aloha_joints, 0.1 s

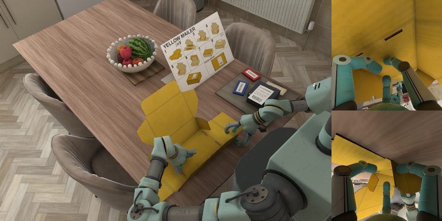R joints 17 51 -48 129 -162 64 113, 405 -142 28, 46 49 -74, -44 85 29, 47, tips 0 -32 133, 27 16 132, -28 16 133. L joints 54 38 -73 99 -127 79 33, 468 99 16, 2 -43 -90, 100 3 1, 10, tips 0 -1 144, 17 -10 109, -16 -10 108. Torso joints 361. Base. Camera -47 526 1127, 54 -38 -75, -66 -75 -9
[0.943, 0.664, -1.271, 1.731, -2.213, 1.370, 0.584, 0.07, 0.000, -0.001, 0.144, 0.017, -0.010, 0.109, -0.016, -0.010, 0.108, 0.302, 0.884, -0.835, 2.250, -2.819, 1.124, 1.968, 0.33, 0.000, -0.032, 0.133, 0.027, 0.016, 0.132, -0.028, 0.016, 0.133, 0.361, 0.000, 0.000, 0.000]

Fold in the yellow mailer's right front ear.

[0.922, 0.653, -1.281, 1.704, -2.222, 1.352, 0.574, 0.19, 0.000, 0.027, 0.155, 0.016, -0.010, 0.108, -0.016, -0.010, 0.108, 0.440, 0.860, -0.894, 2.142, -2.653, 1.059, 1.738, 0.34, 0.000, -0.032, 0.133, 0.027, 0.016, 0.132, -0.028, 0.016, 0.133, 0.360, 0.000, 0.000, 0.000]
